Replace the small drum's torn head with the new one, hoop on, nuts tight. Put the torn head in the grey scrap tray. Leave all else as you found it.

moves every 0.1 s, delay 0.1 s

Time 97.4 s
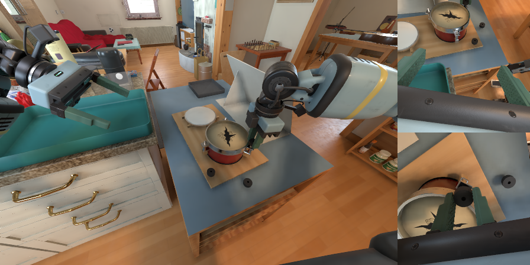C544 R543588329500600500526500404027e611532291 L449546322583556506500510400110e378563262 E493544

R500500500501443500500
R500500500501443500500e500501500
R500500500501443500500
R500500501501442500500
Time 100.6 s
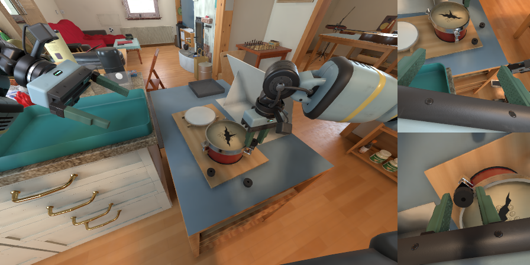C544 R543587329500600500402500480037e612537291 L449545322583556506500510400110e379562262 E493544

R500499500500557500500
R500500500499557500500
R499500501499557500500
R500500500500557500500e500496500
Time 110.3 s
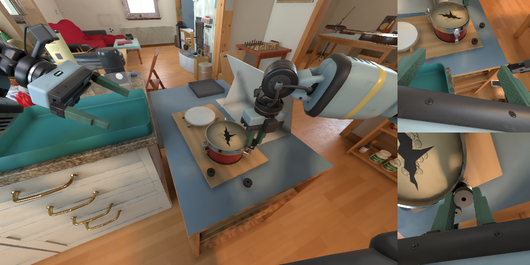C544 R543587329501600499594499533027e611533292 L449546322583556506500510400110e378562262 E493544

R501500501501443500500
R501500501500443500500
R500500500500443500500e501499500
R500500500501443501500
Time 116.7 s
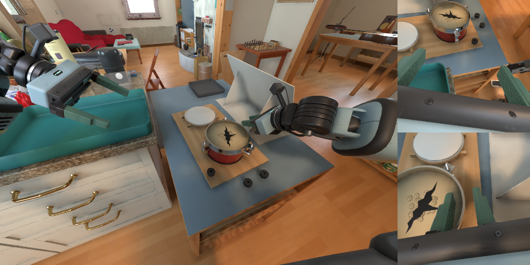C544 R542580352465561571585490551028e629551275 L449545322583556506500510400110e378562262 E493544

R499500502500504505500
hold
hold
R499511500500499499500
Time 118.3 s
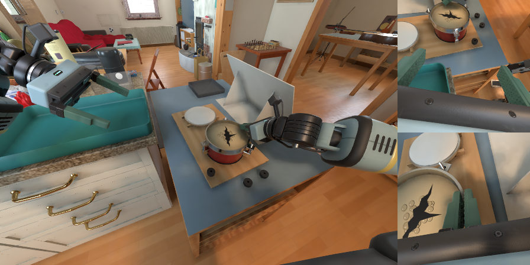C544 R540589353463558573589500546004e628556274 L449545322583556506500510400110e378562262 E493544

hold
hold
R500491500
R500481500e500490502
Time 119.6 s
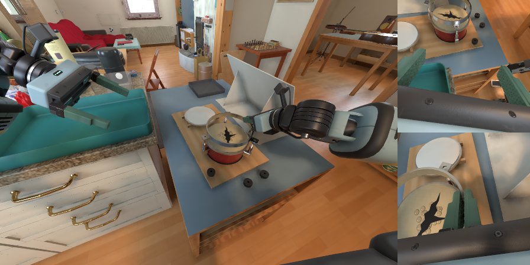C544 R543580351465558574590499544004e630552272 L449545322583556506500510400110e378562262 E493544

R545499472499509501500
R548500475499510501500
R550500477499510501500
R551500480499510501500
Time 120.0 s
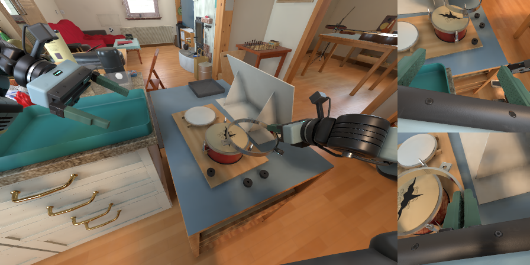C544 R566580339476558578596500529004e643545248 L449545322583556506500510400110e378562262 E493544

R552500484500510501500
R554500488500510501500
R554499492500510501500e503489459
R555499495500510500500e501491464
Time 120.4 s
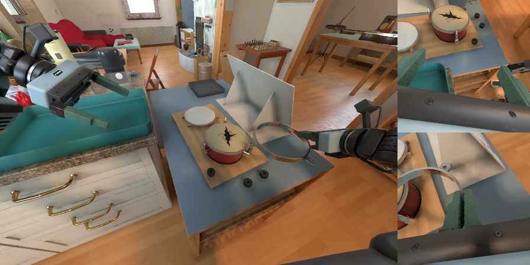C544 R586580333486558580599501516004e646539232 L449545322583556506500510400110e378562262 E493544

R555500499501510501500
R554504503501510501500
R551509507501510501500
R539520505500507500500
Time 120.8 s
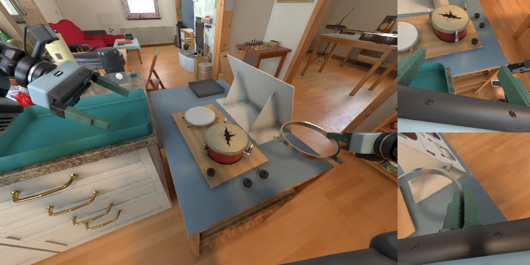C544 R613581333499558582600502499004e646535219 L449546322583556506500510400110e378562262 E493544

R525530502500504500500
R511536500
R503539499
R500539500
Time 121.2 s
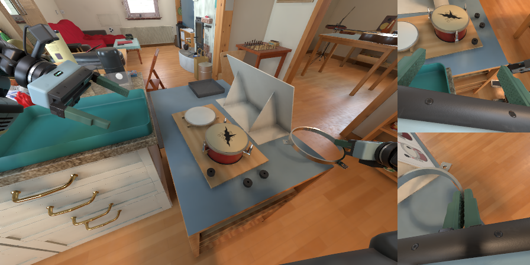C544 R623593334504558582600501494004e646537220 L449546322583556506500510400110e378562262 E493544

R499536500e501514511
R500528499e500519504 Le500501500
R499517499e500519498 Le500500500
R499507500e499512497
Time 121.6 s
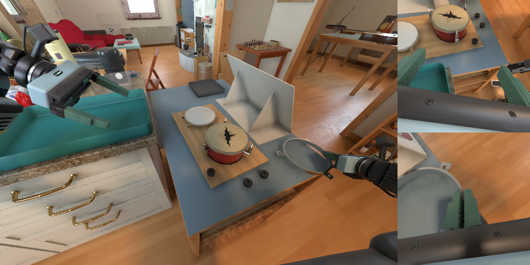C544 R623608334504558582600501494004e646543224 L449545322583556506500510400110e378562262 E493544

R499502500500500501524e500504499
hold
hold
hold
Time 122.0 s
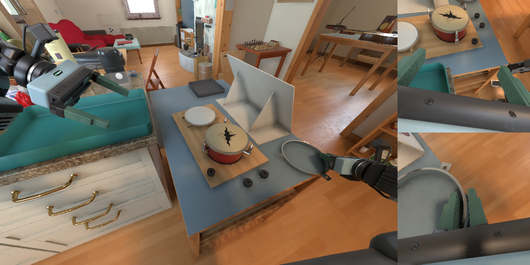C544 R623610334504558582600502494021e646546223 L449545322583556506500510400110e378562262 E493544

hold
hold
R499488500 L507504496499496501460
R496476500500500500534 L516509491497492503460
R484475501 L526516486496485506460
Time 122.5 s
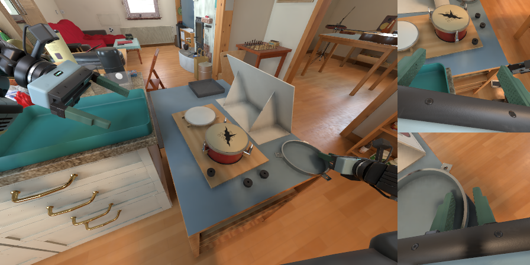C544 R622606334504557582600502494029e646545221 L451547320581557509504509400096e377563261 E493544

R470479504499500500500 L535523484494478508473
R460483506497500499500 L540527488494474507500
R456487506497501499500 L540528493494471506500
R453488506497501500500 L539531501494467506500e521503521
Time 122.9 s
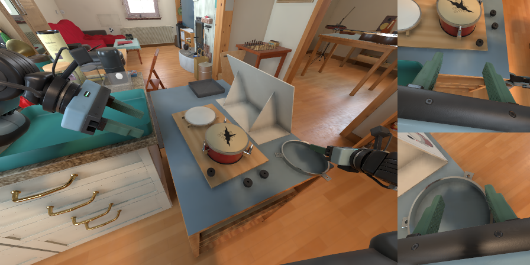C544 R611598335504559581600501494062e646545227 L465555316571566526532503405062e376563260 E493544

R451488507 L538533510495465505500
R450489507497500500500 L535533522498463502500
R449488507497500500500 L530533533500462501500
R449487507497500500500 L523531542501464500500
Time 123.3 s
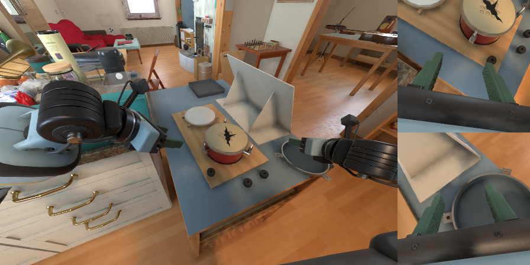C544 R586592338505563578600501493062e642545250 L483572322541572556580501440062e396567275 E493544

R449488507497501499500e477493556 L517528547503467499500
R452488506497501499500e473490553 L511524543504473499500
R457489506e474490544 L506518536504480499500
R469493504499500500500e480494530 L502511525503486499500
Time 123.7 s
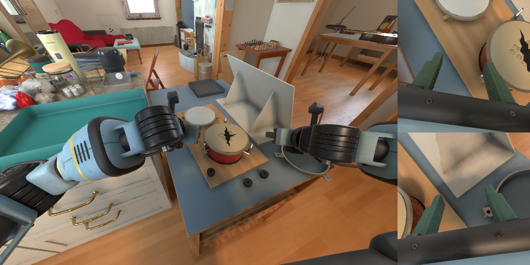C544 R567587340506565575600500492062e634542267 L490582338516569570597501477062e410570281 E493544

R482495502499500500500e487499517 L501507516502491499500
R492497501e493500508 L500504510501495500500
R496500500 L500502505
R499501500 L499502502
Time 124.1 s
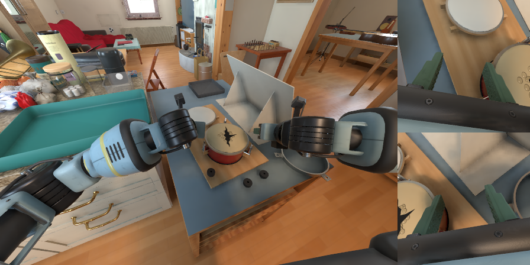C544 R557585342507566574600500492062e627541277 L491585347506567574600500492062e417572282 E493544

hold
hold
R498509500 L504509501
R497518500499500501500 L507518502e503502500
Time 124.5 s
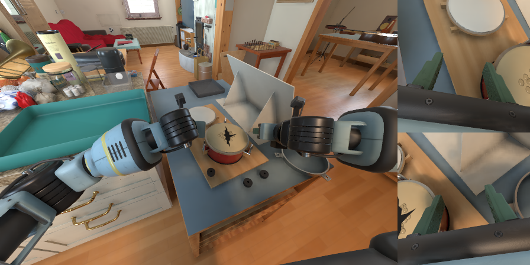C544 R557585342506566574600500492062e627541277 L491585347506567574600500492062e417572282 E493544

R498520500 L507519502e501498501
R498515500500500500500 L505513501500500499500e500497501
R496510500 L506506499e502498501
R495504501 L507502499
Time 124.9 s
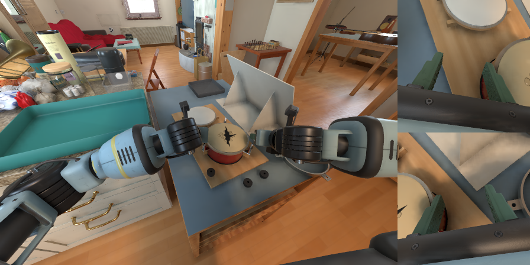C544 R556593342506567574600500492062e626544278 L493592348506567574600500492062e418572282 E493544

R495501500 L508500499
R494500500 L509500499
R491501501 L509500499
R490501501 L509501498
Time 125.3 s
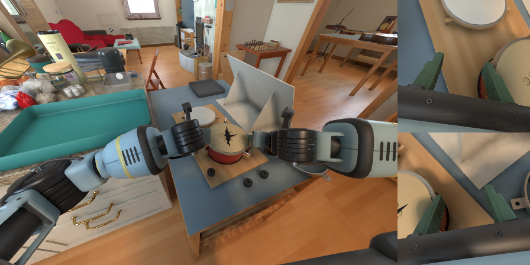C544 R555594342507567574600500491061e625544280 L495593348505567574600500493060e420572283 E493544

R490501501
hold
R491501500
hold
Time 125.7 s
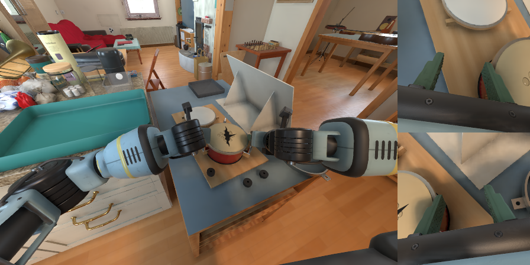C544 R554594342509567574599499489060e624544281 L494593348504567574600501494059e420572283 E493544

R491500500 L510500498
R491496500 L510496498
R490489500 L510489498
R490480500 L510480497
R491474500e498488501 L511475497
R491474500e498486501 L511474497
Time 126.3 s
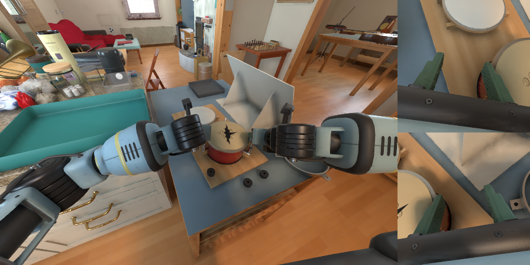C544 R554590342509567574599498489060e624543281 L494589348503567574600501494059e420569284 E493544

R491477499 L511477497
R491484499 L511485497
R491491500 L511492496
L511497496
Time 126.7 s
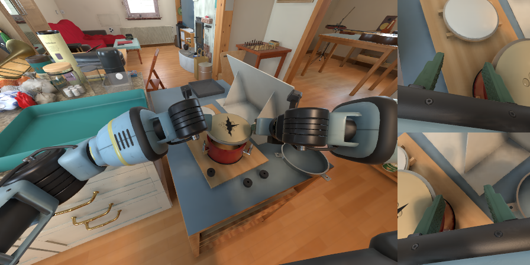C544 R554581342509567573599498489060e624538281 L494580348503567574600501494059e421565286 E493544

hold
hold
L511498496 E492500
E469500
E437500
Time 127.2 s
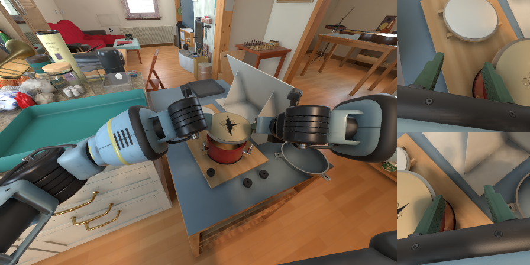C544 R553580342509567574599498490060e623538282 L494579348503567574600502495059e421565285 E492544

E405500
E383500
E376500
E385500
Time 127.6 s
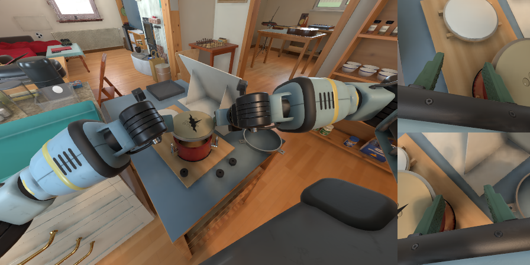C544 R512580355483567572597498525060e598538322 L454579340477567571596502530059e407565255 E472544

E410500
E445500
L510499505
hold
